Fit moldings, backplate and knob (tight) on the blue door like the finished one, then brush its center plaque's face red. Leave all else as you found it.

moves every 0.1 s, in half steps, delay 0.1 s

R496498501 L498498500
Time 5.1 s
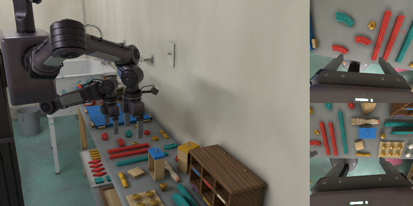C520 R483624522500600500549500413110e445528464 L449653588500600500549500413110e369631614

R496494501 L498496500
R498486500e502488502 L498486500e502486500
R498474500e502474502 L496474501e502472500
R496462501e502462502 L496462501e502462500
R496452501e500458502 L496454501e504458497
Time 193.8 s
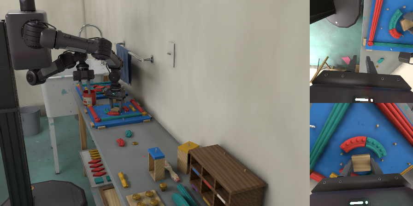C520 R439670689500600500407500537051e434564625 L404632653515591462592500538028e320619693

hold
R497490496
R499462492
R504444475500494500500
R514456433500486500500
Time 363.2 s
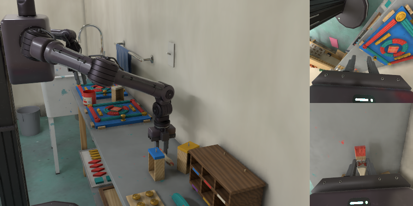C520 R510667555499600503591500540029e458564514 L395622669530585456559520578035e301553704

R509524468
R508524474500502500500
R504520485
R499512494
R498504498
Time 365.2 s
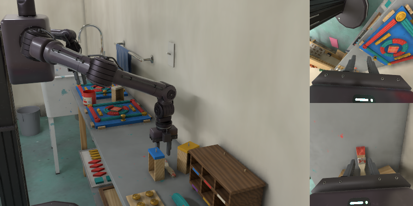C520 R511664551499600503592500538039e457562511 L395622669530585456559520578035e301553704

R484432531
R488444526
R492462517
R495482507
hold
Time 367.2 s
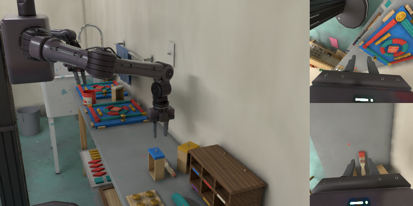C520 R508647559499600503592500538039e458555509 L395622669530585456559520578035e301552704

hold
hold
hold
hold
hold
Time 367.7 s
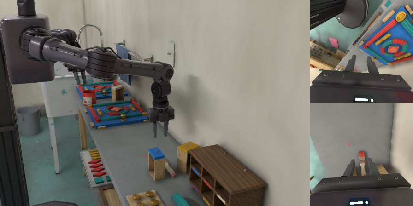C520 R508647559499600503592500538039e458555509 L395622669530585456559520578035e301552704

done
